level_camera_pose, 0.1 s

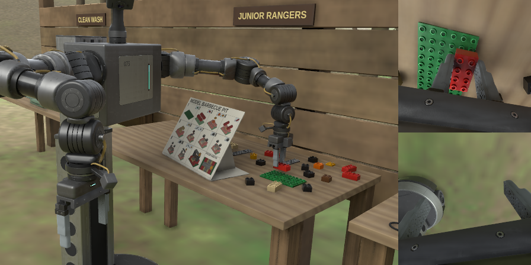R -234 411 789, 0 100 0, -43 0 -90, 110. L 345 489 1562, 0 100 0, 73 0 68, 31. Base. Camera 541, 1 23 97, 100 -3 0
R442603447500600500457500410110 L586622641500600500573500568031 B500500500

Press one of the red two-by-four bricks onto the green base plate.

L586626641500600500573500568000
